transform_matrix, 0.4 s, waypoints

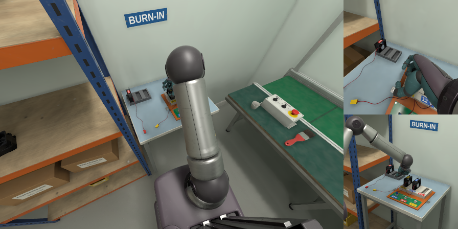R 599 12 117, -17 48 -86, 95 32 -1, 26, tips 16 17 108, 16 73 108, 7 43 74, -10 40 66, -21 39 59. Base. Camera 14 135 707, 57 -15 -80, -26 -97 0
matrix: -0.272 0.948 -0.168 0.599 0.817 0.319 0.481 0.012 0.509 -0.006 -0.860 0.117; gripper: 0.026; thumb: 0.016 0.017 0.108; index: 0.016 0.073 0.108; middle: 0.007 0.043 0.074; ring: -0.010 0.040 0.066; little: -0.021 0.039 0.059
base: 0.000 0.000 0.000

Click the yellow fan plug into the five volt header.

matrix: -0.406 0.877 -0.259 0.531 0.744 0.481 0.464 0.057 0.531 -0.004 -0.847 0.111; gripper: 0.018; thumb: 0.016 0.022 0.106; index: 0.017 0.068 0.107; middle: 0.007 0.043 0.075
